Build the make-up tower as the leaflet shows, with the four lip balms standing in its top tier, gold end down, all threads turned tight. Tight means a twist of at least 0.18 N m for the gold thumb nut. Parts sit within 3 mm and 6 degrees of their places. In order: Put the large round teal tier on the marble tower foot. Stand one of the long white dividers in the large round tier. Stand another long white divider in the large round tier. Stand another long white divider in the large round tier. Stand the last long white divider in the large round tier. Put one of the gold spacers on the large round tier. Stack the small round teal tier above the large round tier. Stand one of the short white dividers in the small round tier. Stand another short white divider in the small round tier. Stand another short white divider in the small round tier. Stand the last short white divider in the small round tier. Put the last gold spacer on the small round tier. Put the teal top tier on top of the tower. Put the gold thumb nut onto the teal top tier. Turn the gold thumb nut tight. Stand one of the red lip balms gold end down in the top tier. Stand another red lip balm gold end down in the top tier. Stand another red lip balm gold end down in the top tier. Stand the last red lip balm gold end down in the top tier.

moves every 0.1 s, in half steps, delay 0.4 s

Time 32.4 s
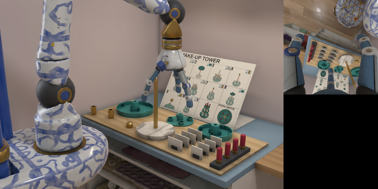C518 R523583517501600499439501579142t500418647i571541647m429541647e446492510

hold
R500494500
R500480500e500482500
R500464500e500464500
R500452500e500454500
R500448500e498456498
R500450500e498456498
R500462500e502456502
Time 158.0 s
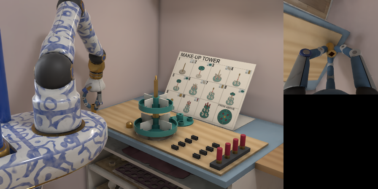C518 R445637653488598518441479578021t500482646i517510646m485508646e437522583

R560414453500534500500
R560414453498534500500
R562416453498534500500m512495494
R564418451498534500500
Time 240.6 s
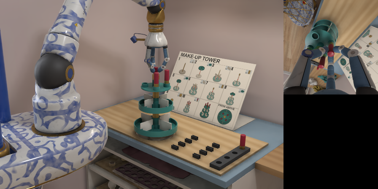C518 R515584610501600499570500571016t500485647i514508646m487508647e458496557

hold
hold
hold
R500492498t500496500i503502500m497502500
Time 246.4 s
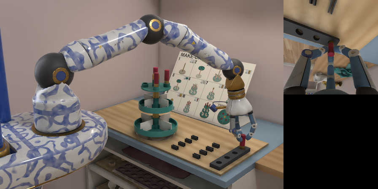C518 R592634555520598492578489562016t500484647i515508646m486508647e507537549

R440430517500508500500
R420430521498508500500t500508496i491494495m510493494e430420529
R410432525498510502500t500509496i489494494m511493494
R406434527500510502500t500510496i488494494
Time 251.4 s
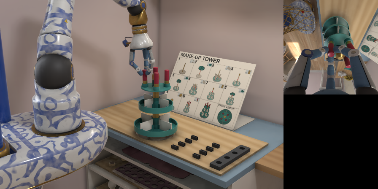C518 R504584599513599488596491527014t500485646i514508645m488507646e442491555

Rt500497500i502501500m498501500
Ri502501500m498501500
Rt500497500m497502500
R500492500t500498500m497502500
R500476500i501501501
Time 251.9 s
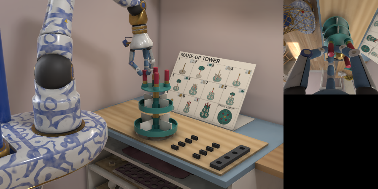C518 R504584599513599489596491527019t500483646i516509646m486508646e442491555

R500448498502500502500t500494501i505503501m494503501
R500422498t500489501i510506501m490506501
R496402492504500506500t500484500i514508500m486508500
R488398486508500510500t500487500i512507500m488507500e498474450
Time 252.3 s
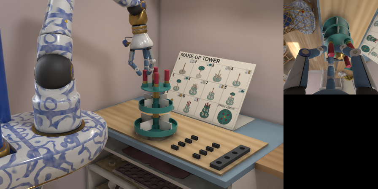C518 R504584599513599488596491527024t500480646i518510646m483510646e442491555

R480410470512500512500e497472436
R470434456510500510500
R466464448508500508500
R468492448506500508500
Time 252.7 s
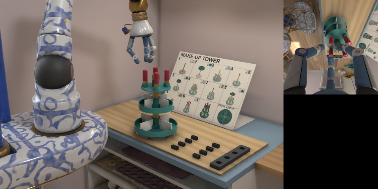C518 R503569599511599490596492527044t500470647i526514647m474515647e442487548

R474514458504500506500
R484526476502500504500
R494524490
hold
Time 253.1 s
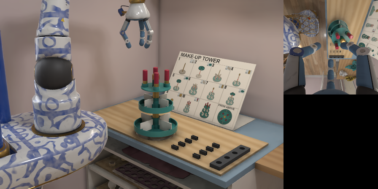C518 R498555591504600498596497526060t500462647i533519647m467519646e441481533

R500502498
hold
hold
hold
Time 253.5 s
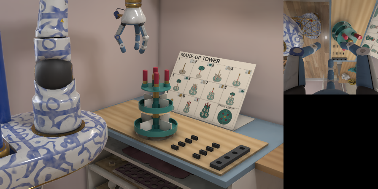C518 R494559585501600501596499526061t500462647i533519647m467519646e441479525

hold
R500500500
hold
hold
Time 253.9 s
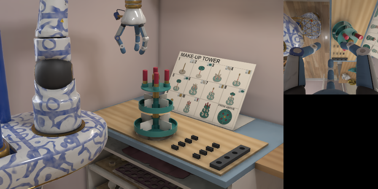C518 R494559585501600500596499526061t500462647i533519647m467519646e441479524

hold
hold
hold
hold
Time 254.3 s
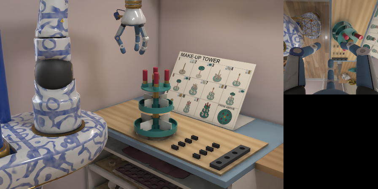C518 R494559585501600500596499526061t500462647i533519647m467519646e441479525

hold
hold
hold
hold
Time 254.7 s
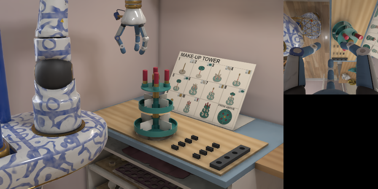C518 R494559585501600500596499526061t500462647i533519647m467519646e441479525

done
